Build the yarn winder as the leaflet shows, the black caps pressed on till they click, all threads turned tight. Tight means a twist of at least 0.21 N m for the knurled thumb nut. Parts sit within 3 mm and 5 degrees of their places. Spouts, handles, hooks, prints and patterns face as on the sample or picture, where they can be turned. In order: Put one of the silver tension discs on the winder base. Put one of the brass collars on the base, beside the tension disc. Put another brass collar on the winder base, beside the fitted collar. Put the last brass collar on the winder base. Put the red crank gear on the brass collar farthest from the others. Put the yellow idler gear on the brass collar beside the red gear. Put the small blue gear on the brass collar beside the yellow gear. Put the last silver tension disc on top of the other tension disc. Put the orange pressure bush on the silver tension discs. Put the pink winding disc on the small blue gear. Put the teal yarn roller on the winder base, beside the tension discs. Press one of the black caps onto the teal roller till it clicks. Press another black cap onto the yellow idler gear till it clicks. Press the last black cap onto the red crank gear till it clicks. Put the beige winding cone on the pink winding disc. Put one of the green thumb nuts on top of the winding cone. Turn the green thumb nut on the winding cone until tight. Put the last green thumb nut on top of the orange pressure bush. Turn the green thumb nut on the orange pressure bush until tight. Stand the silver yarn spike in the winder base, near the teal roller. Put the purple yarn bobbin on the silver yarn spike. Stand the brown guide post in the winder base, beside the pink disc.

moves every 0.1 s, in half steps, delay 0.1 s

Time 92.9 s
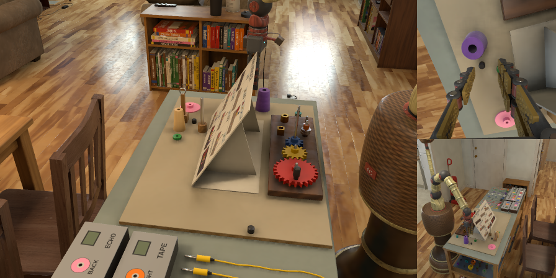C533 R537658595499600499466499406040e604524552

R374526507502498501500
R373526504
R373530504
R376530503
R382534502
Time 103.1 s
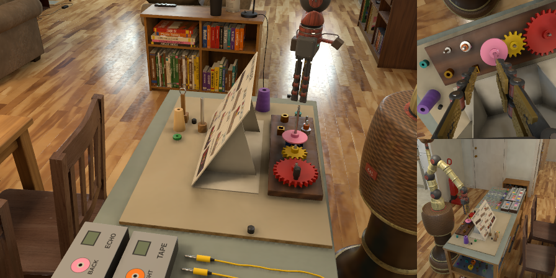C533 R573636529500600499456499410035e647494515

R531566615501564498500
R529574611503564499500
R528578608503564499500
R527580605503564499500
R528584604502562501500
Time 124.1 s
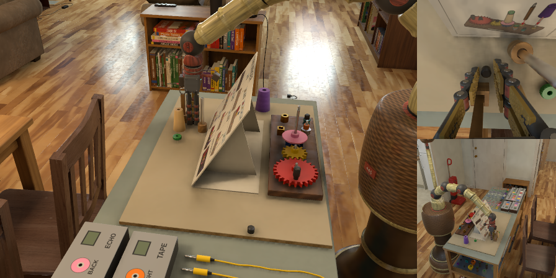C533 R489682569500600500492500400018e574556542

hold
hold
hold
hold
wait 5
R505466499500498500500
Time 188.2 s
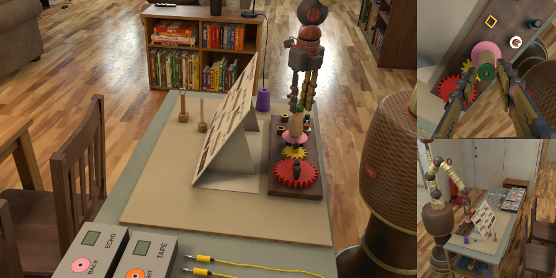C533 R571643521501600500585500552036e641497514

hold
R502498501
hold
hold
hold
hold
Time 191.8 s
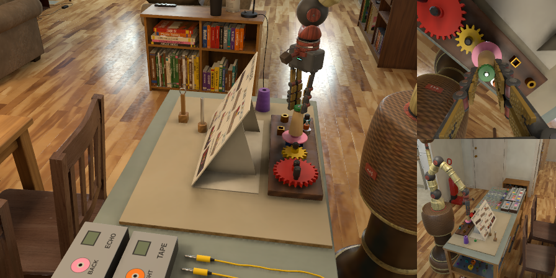C533 R571644521500600500449500586027e640497513

R504498500500542500500
R502498501500518500500
hold
hold
R502496501500512500500
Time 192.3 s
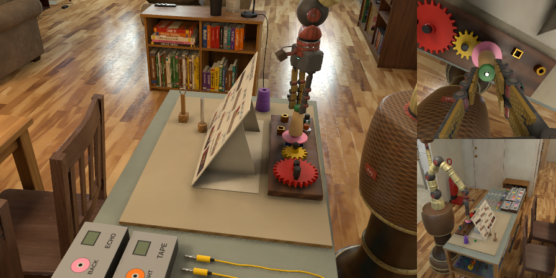C533 R571644521501600500466500594026e640497513

R502496501500522500500
R502496501500520500500
hold
hold
R503498502500514500500
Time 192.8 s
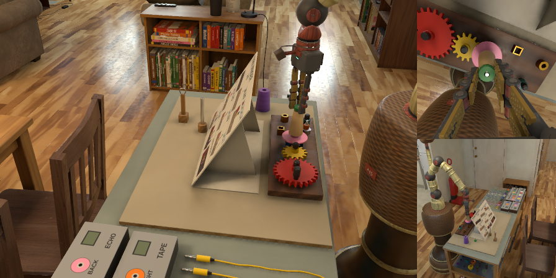C533 R571644521501600500475500597026e640497513

R503498502500522500500
R503496502500520500500
hold
hold
R504496500500502500510
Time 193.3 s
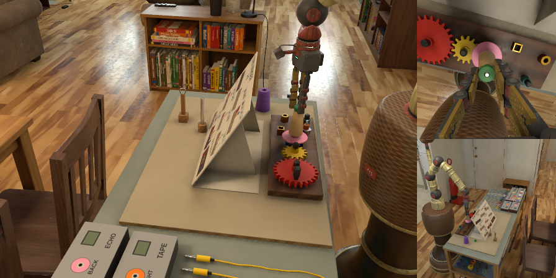C533 R571644521500600500486500599026e641497514

R504496500500502500509
hold
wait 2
R503498502500500500500
hold
R500498500
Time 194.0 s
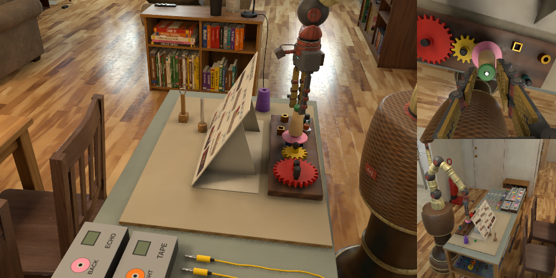C533 R572644521500600500486500599035e641497514

hold
hold
hold
R503496502500454500500
R503496502500408500500
R502498501500382500500
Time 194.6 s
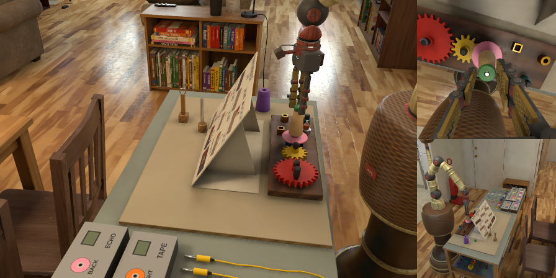C533 R571643521500600500467500594035e641497513

R502498501500382500500
R502498501500382500500
R502496501500388500483
R502496501500426500500
hold
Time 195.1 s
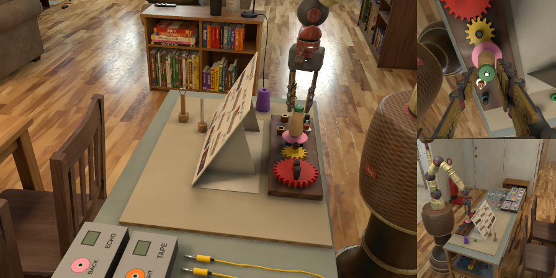C533 R571643521500600500403500523035e641497513

hold
hold
hold
hold
hold
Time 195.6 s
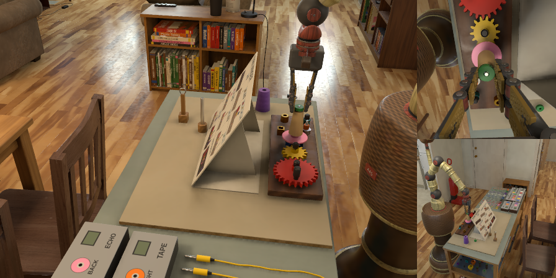C533 R571643521500600500402500517026e641497513

R503498499498504499500
R503498499498524499500
R503498499500546500500
R503498499500560500500
R503498499500564500500
R502498501498562499500
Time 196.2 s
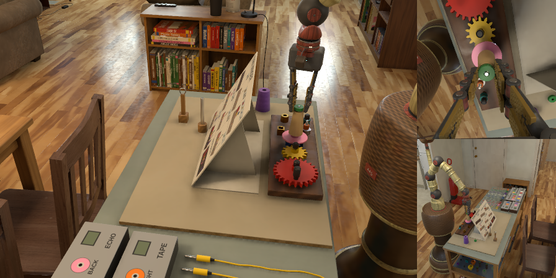C533 R571643522500600500409500541027e641497513

R502498501500560500500
R502496501500560500500
R503496502500560500500
R505496503500562500500
R505496503500558500500
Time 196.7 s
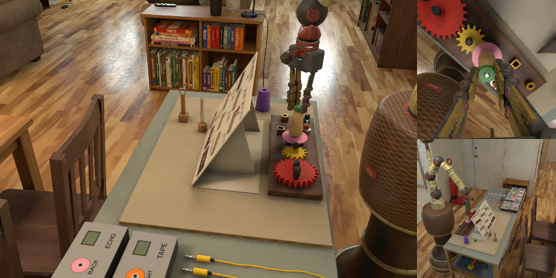C533 R571644521500600499446501584027e641497514

R506496501500538500500
hold
hold
hold
R502496501500512500500
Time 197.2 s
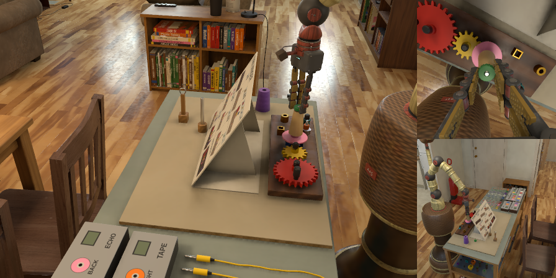C533 R571644521500600499466501594026e641497514

R502496501500522500500
R502496501500520500500
hold
hold
R502496501500514500500
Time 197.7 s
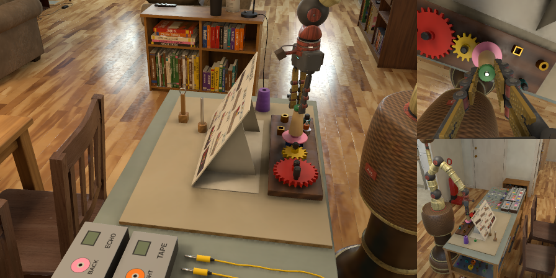C533 R571644521500600499475501597026e641497514

R502496501500522500500
R503496502500518500500
hold
R503496502500504500500
hold
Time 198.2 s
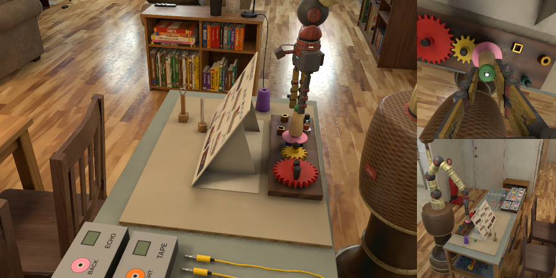C533 R571644521500600499485501599026e641497514

R503496502500502500510
R503496502500502500509
hold
hold
hold
hold
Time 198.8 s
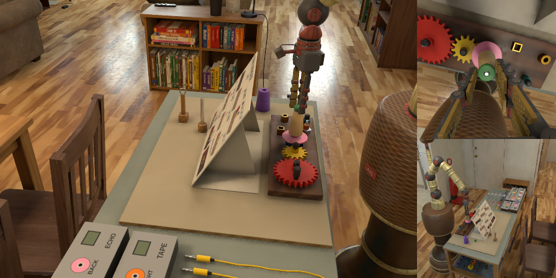C533 R572643521500600499486501599037e641496514

hold
hold
hold
hold
R501474503
R498452512500498500500
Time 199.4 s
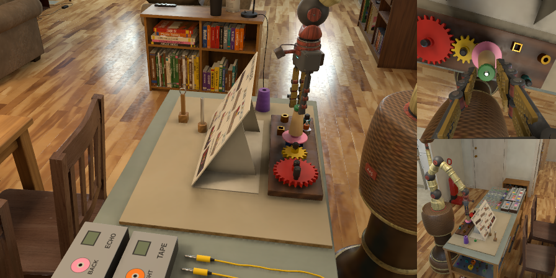C533 R571643521500600499486501599035e642496513

R487448543500496504500
R476466578498492508503
R464494608499488511500
R456522622498486512505
R457544625498484515500
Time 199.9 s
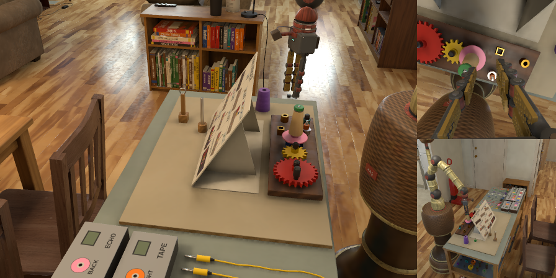C533 R565636538494600498480501598038e641496520

R458552623498484515500
R458554619498484515500
R455556615498482515503
R451562610498482515500
R443566604498484515500
